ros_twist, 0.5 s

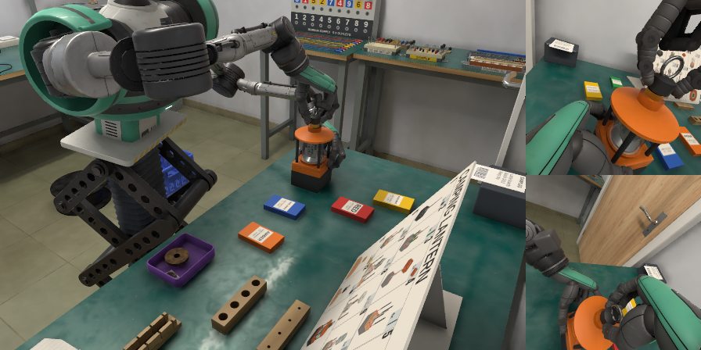R 441 81 182, -1 0 -100, 83 55 -1, 18, tips 14 30 124, 24 64 125, 6 63 125, -10 40 59, -21 40 54. L 444 97 59, -17 -82 -55, -98 21 0, 70, tips 15 -5 125, 23 -90 127, 6 -90 125, -10 -43 56, -22 -42 51. Base. Camera 616 -802 561, -28 81 -52, 95 32 -1

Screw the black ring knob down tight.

right_twist: {linear: {x: 0.002, y: 0.003, z: 0.000}, angular: {x: -0.01, y: 0.00, z: -2.00}}
right_gripper: {position: 0.004}
right_thumb: {thumb_x: -0.001, thumb_y: -0.003, thumb_z: 0.002}
right_index: {index_x: 0.000, index_y: 0.000, index_z: 0.000}
right_middle: {middle_x: 0.001, middle_y: 0.002, middle_z: 0.002}
right_ring: {ring_x: -0.002, ring_y: 0.004, ring_z: -0.005}
right_little: {little_x: -0.001, little_y: 0.003, little_z: -0.006}
left_twist: {linear: {x: 0.000, y: 0.000, z: 0.000}, angular: {x: 0.00, y: 0.00, z: 0.00}}
left_gripper: {position: 0.056}
left_thumb: {thumb_x: 0.000, thumb_y: 0.000, thumb_z: 0.000}
left_index: {index_x: 0.000, index_y: 0.000, index_z: 0.000}
left_middle: {middle_x: 0.000, middle_y: 0.000, middle_z: 0.000}
left_ring: {ring_x: 0.000, ring_y: 0.000, ring_z: 0.000}
left_little: {little_x: 0.000, little_y: 0.000, little_z: 0.000}
cmd_vel: {linear: {x: 0.000, y: 0.000}, angular: {z: 0.000}}
